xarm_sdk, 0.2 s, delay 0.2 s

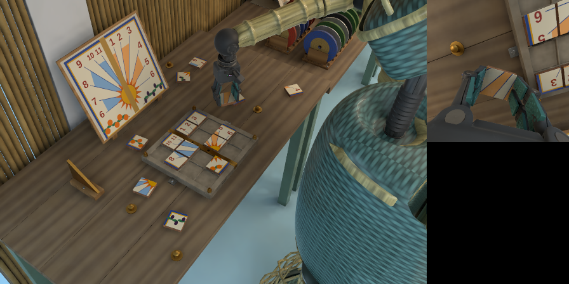R 667 -166 75, 0 0 -100, 43 90 0, 56. Base. Camera -109 682 1095, 47 -48 -74, -71 -71 0
arm.set_servo_cartesian([667.1, -166.1, 75.0, -179.7, -0.1, 154.5])
arm.set_gripper_position(423)
base.move(0.0, 0.0, 0.0)

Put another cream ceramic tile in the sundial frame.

arm.set_servo_cartesian([645.7, -80.8, 74.6, -179.8, 0.2, 172.3])
arm.set_gripper_position(402)
